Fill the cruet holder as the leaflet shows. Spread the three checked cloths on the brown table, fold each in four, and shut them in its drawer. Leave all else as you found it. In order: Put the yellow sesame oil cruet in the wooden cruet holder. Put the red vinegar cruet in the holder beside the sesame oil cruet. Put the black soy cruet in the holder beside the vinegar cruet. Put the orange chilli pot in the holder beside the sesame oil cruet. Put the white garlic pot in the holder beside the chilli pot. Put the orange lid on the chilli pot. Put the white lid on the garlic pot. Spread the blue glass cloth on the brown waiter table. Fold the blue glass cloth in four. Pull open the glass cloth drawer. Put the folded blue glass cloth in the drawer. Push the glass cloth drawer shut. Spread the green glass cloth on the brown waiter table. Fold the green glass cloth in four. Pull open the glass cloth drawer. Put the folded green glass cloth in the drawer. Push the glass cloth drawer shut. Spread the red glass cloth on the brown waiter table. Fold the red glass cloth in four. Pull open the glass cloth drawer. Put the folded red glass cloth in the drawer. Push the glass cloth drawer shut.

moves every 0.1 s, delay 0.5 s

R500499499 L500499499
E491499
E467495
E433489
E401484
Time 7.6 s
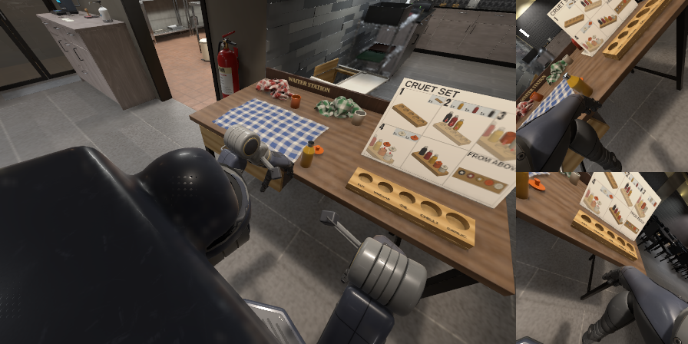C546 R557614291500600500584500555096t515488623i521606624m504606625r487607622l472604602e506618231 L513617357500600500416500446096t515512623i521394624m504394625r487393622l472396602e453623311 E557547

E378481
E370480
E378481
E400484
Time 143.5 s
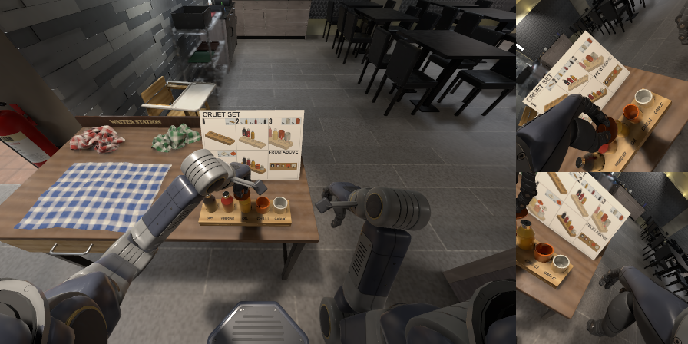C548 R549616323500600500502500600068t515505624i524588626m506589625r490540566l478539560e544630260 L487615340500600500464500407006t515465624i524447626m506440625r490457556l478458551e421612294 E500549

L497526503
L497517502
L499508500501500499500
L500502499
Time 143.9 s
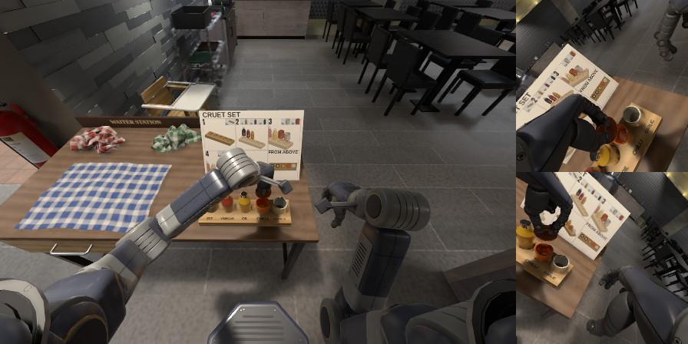C548 R548616323500600500502500600068t515505624i524588626m506589625r490540566l478539560e544630259 L502621345500600500455500411006t516465624i524447626m506440625r490457556l478458551e427611298 E500549

hold
hold
hold
hold
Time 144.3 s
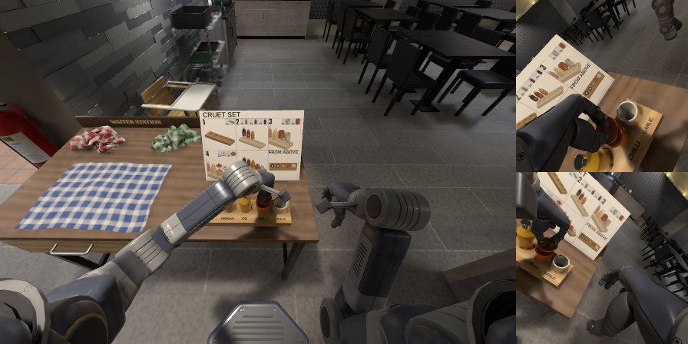C548 R549616323500600500502500600068t515505624i524588626m506589625r490540566l478539560e544630260 L502633347500600500455500411006t516465624i524447626m506440625r490457556l478458551e427615293 E500549

L499499499
L498499499
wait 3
Lt501485495
L500500499
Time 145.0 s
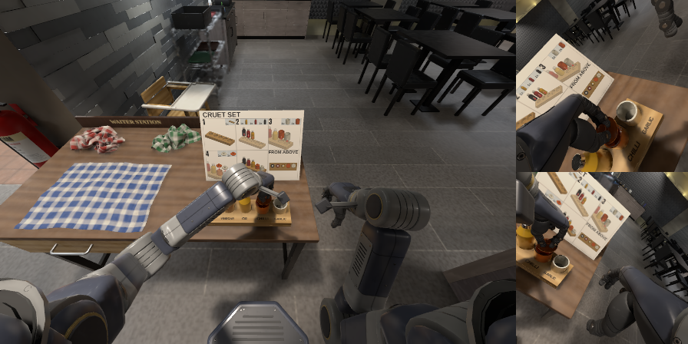C548 R549616323500600500502500600068t515505624i524588626m506589625r490540566l478539560e544630260 L502633347501600500454501411006t516465624i524447626m506440625r490457556l478458551e426616292 E500549

L499501499
L498503499500500501500
L498503499
L498504499
L499504499
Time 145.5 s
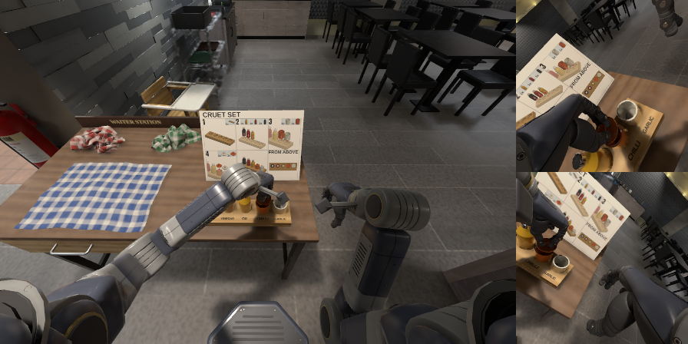C548 R549616323500600500502500600068t515505624i524588626m506589625r490540566l478539560e544630260 L502633347501600500454501411006t515465624i524447626m506440625r490457556l478458551e426616291 E500549

L499505499
L499505499e498500500
L500505499
L500505499
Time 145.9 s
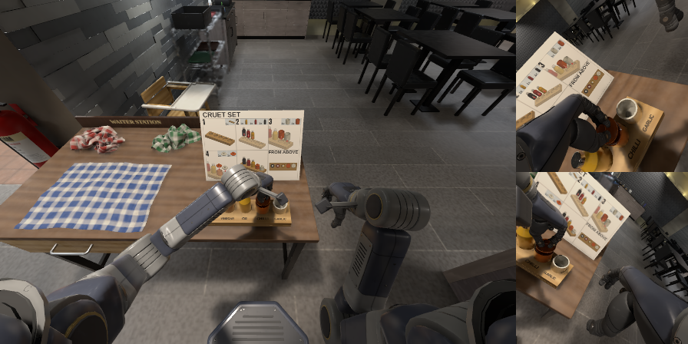C548 R549616323500600500502500600068t515505624i524588626m506589625r490540566l478539560e544630260 L501635347500600500454500411006t515465624i524447626m506440625r490457556l478458551e426616291 E500549

L500505499
L500499499
hold
hold
